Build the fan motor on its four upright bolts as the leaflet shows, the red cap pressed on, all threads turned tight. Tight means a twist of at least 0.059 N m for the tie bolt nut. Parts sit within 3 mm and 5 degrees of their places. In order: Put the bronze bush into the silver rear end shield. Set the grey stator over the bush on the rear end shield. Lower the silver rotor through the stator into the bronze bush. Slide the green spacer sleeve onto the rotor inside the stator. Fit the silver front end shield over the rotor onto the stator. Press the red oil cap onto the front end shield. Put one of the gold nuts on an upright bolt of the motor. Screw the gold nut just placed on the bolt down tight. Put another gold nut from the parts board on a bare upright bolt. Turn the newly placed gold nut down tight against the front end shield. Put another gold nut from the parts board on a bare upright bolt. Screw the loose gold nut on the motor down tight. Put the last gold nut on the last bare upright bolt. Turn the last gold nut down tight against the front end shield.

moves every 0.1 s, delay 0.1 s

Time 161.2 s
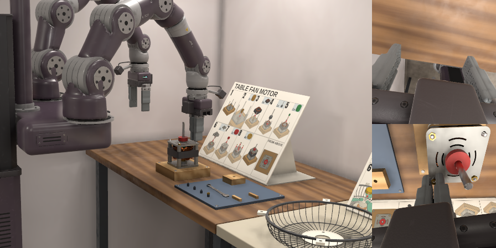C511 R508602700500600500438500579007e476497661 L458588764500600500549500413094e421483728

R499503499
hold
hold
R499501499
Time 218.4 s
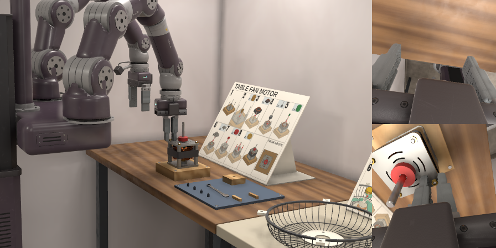C511 R487604706500600499408500461013e465495666 L458588764500600500549500413094e421483728

R500499499500440500500
R500499499500440500500
R500500499500440500500
R500499499500440500500
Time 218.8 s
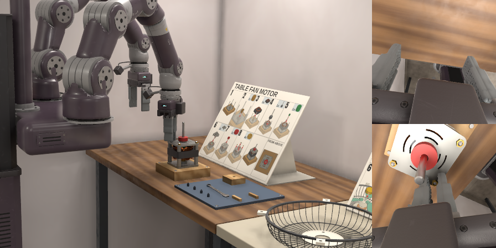C511 R487604706500600500473500404013e465495665 L458588764500600500549500413094e421483728

R499499499500439500500
R499499499499440500500
R500499499499440500500
R500499499500440500500
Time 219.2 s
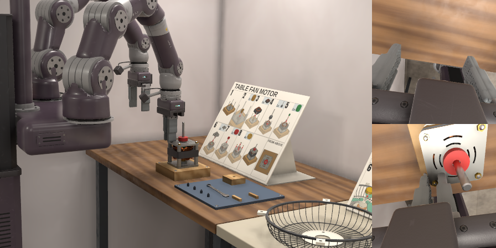C511 R487604706500600499559500420013e465495665 L458588764500600500549500413094e421483728

R499500498500440500500
R499499498500441500500
R500499499500440500500
R500499499500440499500
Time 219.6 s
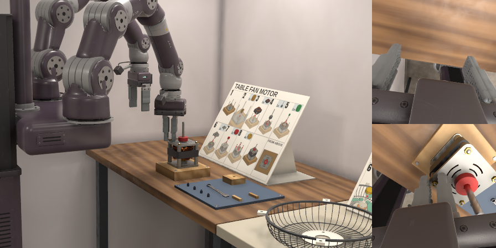C511 R487604706500600500599500485013e465495665 L458588764500600500549500413094e421483728

R500499499500440499500
R499499499500440500500
R499499499500440500500
R500499498500440500500
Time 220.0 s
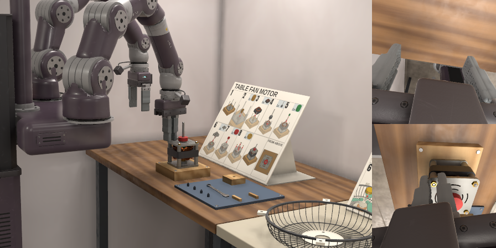C511 R487604706500600500574500568013e465495665 L458588764500600500549500413094e421483728

R500499498500440500500
R500499499500440499500
R499499499500448499487
R499499499500491500500
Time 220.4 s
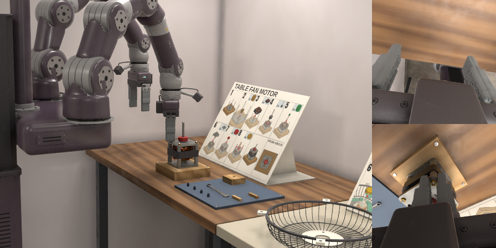C511 R487604706500600500482500598013e465495665 L458588764500600500549500413094e421483728

R500500499500535500500
R500499500501555500500
R500499500501560500500
R500499500500561500500
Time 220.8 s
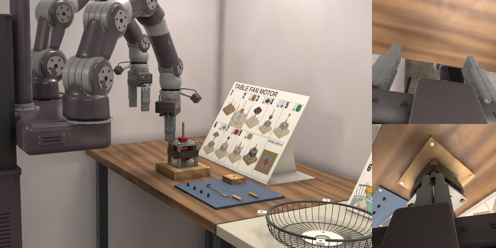C511 R487604706500600500530500595007e465495665 L458588764500600500549500413094e421483728

R500499500500561500500
R500499500501560500500
R500499500501559500500
R500499499501560500500
